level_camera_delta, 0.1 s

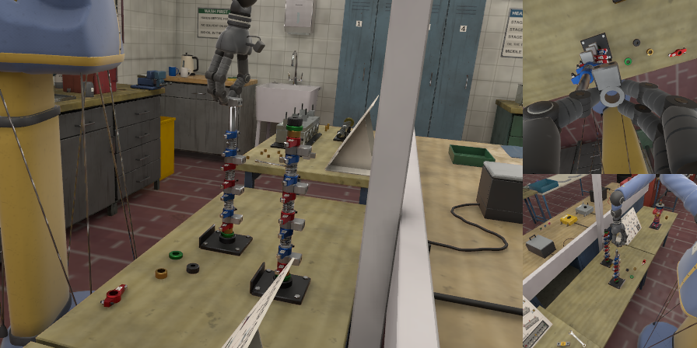R -84 146 1258, -13 99 4, -60 -4 -80, 24, tips 0 -23 176, 15 24 178, -15 22 178. Base. Camera 602, 2 28 96, 100 -6 0

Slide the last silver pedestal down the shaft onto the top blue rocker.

R498484521500480500485t500509497i500491497m500496499 B500500500
